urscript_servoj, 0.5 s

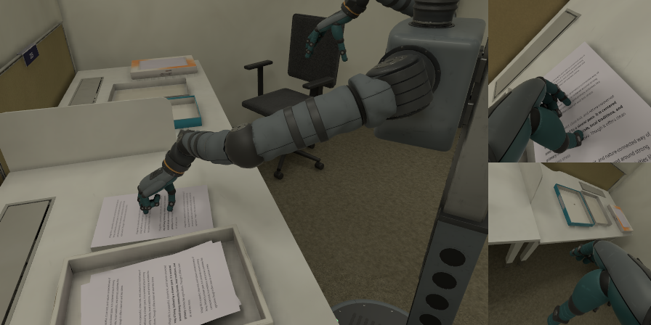R joints 113 90 -83 133 -95 85 -137, 358 -282 1078, 0 0 -100, 100 0 0, 96, tips 15 -12 123, 21 106 124, 4 106 125, -13 107 122, -28 104 102. L joints 65 33 -86 59 37 -60 84, 590 277 778, 1 0 -100, -77 -63 -1, 29, tips 14 -18 124, 14 -81 125, 7 -44 74, -10 -40 66, -21 -39 60. Torso joints 723. Camera -34 809 1369, 47 -72 -51, -85 -53 -3
servoj([1.9771, 1.5699, -1.4504, 2.3181, -1.6513, 1.4847, -2.3912]) # right
rq_move(0) # right
set_thumb([0.015, -0.012, 0.123]) # right
set_index([0.021, 0.106, 0.124]) # right
set_middle([0.004, 0.106, 0.125]) # right
set_ring([-0.013, 0.107, 0.122]) # right
set_little([-0.028, 0.104, 0.102]) # right
servoj([1.1295, 0.5767, -1.5069, 1.0276, 0.6431, -1.0506, 1.4689]) # left
rq_move(178) # left
set_thumb([0.014, -0.018, 0.124]) # left
set_index([0.014, -0.081, 0.125]) # left
set_middle([0.007, -0.044, 0.074]) # left
set_ring([-0.010, -0.040, 0.066]) # left
set_little([-0.021, -0.039, 0.060]) # left
set_torso([0.723])

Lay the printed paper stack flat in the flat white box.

servoj([1.9783, 1.5665, -1.4492, 2.3158, -1.6506, 1.4863, -2.3904]) # right
servoj([1.0657, 0.6027, -1.5357, 1.4449, 0.4958, -1.2191, 1.6080]) # left
rq_move(150) # left
set_thumb([0.016, -0.008, 0.125]) # left
set_index([0.016, -0.079, 0.125]) # left
set_middle([0.006, -0.043, 0.074]) # left
